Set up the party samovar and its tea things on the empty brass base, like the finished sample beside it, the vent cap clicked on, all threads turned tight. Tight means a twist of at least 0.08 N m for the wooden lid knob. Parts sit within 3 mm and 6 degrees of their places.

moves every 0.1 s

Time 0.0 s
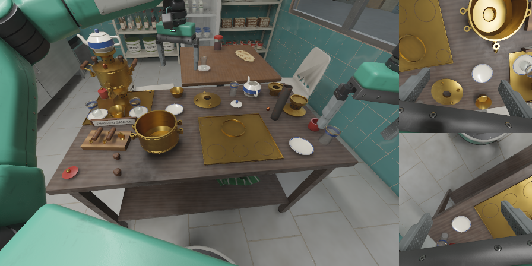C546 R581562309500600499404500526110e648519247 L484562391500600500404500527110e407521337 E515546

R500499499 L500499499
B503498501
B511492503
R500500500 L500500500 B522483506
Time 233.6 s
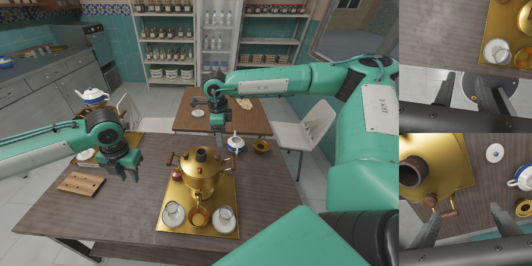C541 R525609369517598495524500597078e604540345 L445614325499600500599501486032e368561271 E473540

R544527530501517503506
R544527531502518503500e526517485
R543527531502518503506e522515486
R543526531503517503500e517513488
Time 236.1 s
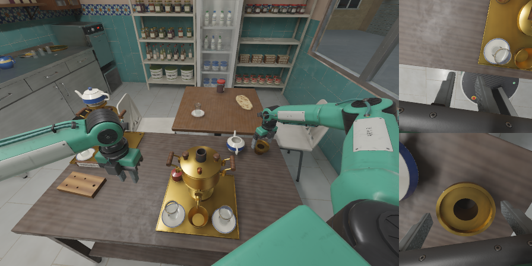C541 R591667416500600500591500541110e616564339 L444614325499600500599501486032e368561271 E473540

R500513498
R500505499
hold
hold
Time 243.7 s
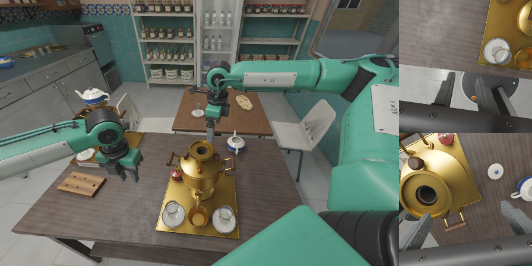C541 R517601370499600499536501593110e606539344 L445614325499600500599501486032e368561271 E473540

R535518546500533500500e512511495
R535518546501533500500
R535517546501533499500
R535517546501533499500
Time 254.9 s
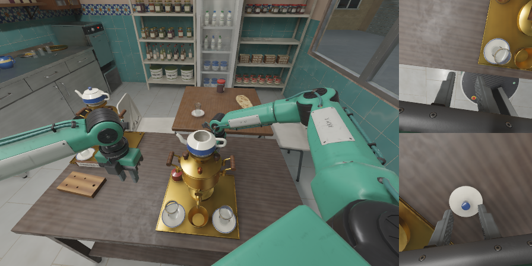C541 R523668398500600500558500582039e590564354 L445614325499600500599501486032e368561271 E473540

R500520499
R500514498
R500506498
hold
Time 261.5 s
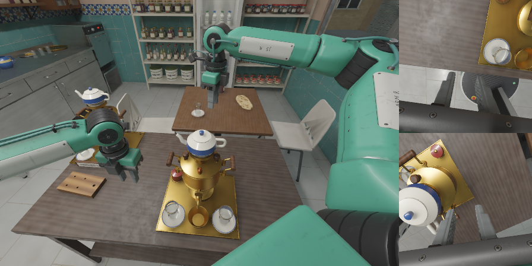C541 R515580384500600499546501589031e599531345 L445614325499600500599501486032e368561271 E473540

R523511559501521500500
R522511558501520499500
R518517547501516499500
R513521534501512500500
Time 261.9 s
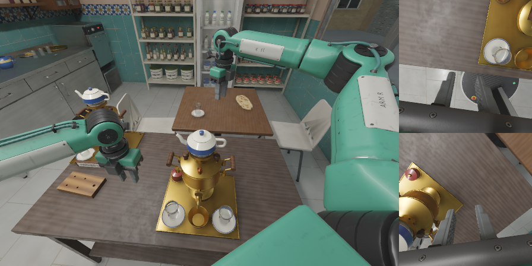C541 R525586409500600499569501572031e595534348 L445614325499600500599501486032e369561271 E473540

R507519518
R502514505501502499500
R500508499
R499502498501500500500
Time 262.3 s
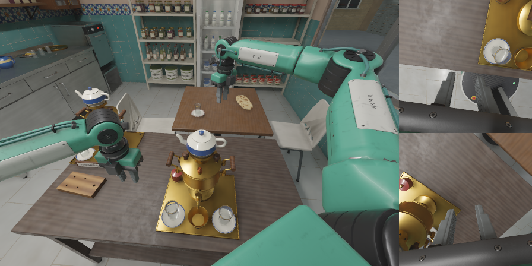C541 R527593414501600499573500568031e594537349 L445614325499600500599501486032e368561271 E473540

hold
hold
hold
hold
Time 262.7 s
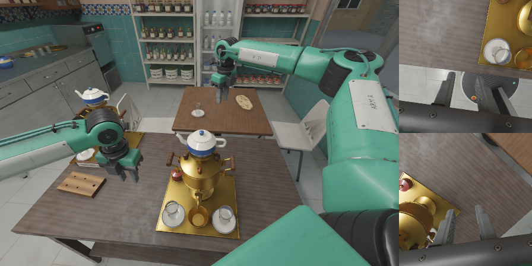C541 R527593414500600500573500568031e594537349 L445614325499600500599501486032e368561271 E473540

hold
hold
hold
hold
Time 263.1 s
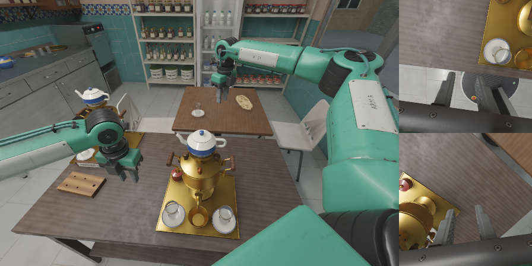C541 R527593414500600500573500568031e594537349 L445614325499600500599501486032e369561271 E473540

done
